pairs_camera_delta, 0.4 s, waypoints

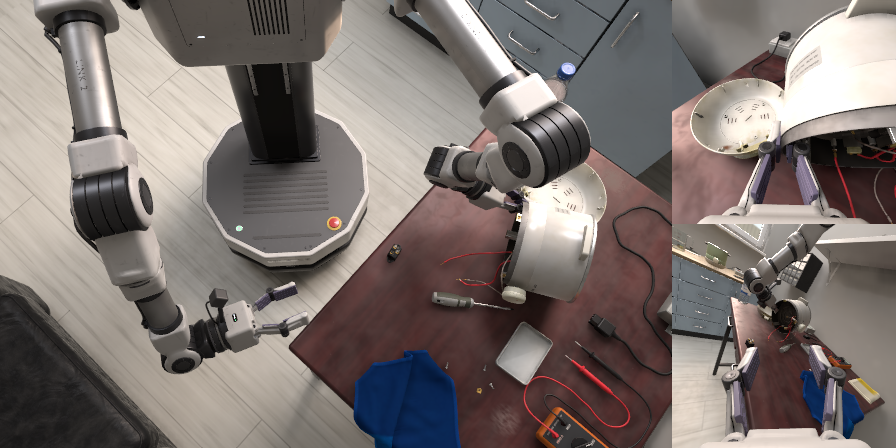R -72 146 977, 93 -35 14, 33 61 -72, 63. L 401 -33 1117, 87 36 35, -24 91 -33, 4. Camera 1139, 1 -33 -95

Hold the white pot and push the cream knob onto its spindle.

R: position x=+0 y=-1 z=+0 | L: position x=-2 y=+3 z=+8 rotation rx=-1.3 ry=+0.2 rz=+0.2 grip=-4
